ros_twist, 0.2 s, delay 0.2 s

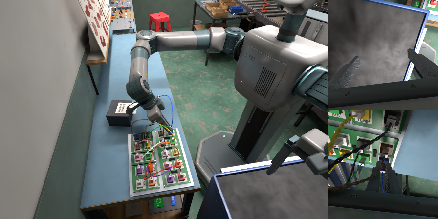R 532 -74 855, -40 22 -89, -32 -94 -9, 13. L 452 400 1063, 0 0 -100, 0 -100 0, 128. Base. Camera 805 403 1509, -33 -63 -70, -88 47 -1

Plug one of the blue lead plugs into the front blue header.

right_twist: {linear: {x: 0.005, y: 0.006, z: -0.018}, angular: {x: -0.04, y: 0.13, z: 0.01}}
right_gripper: {position: 0.000}
left_twist: {linear: {x: 0.000, y: 0.000, z: 0.000}, angular: {x: 0.00, y: 0.00, z: 0.00}}
left_gripper: {position: 0.128}
cmd_vel: {linear: {x: 0.000, y: 0.000}, angular: {z: 0.00}}
